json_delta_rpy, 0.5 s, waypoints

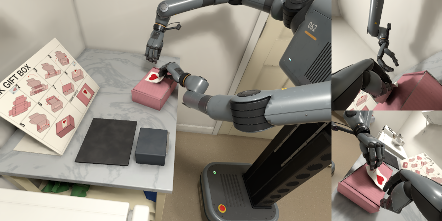R 589 -407 138, 2 -1 -100, 41 91 0, 20, tips 17 29 124, 25 64 125, 6 65 125, -14 66 121. L 539 -297 116, 53 -48 -70, -42 57 -71, 0, tips 17 -41 123, 24 -53 124, 6 -52 124, -13 -49 120. Base. Camera 576 476 646, -5 -70 -71, -100 1 6

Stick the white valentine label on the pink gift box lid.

{"right": {"position": {"x": 12.6, "y": 73.9, "z": -34.0}, "rotation": {"roll": -0.3, "pitch": 0.3, "yaw": -1.8}, "grip": 0.21, "thumb": {"thumb_x": -0.6, "thumb_y": 0.0, "thumb_z": 0.3}, "index": {"index_x": -0.1, "index_y": 0.2, "index_z": 0.0}, "middle": {"middle_x": 0.0, "middle_y": -0.3, "middle_z": 0.0}, "ring": {"ring_x": -0.3, "ring_y": -0.1, "ring_z": 0.0}}, "left": {"position": {"x": 0.0, "y": 0.0, "z": -2.0}, "rotation": {"roll": 0.0, "pitch": 0.0, "yaw": 1.5}, "thumb": {"thumb_x": 1.2, "thumb_y": -5.6, "thumb_z": -1.9}, "index": {"index_x": 0.0, "index_y": 3.8, "index_z": -1.5}, "middle": {"middle_x": 0.0, "middle_y": 1.3, "middle_z": -1.0}, "ring": {"ring_x": -0.4, "ring_y": -0.2, "ring_z": 0.6}}}
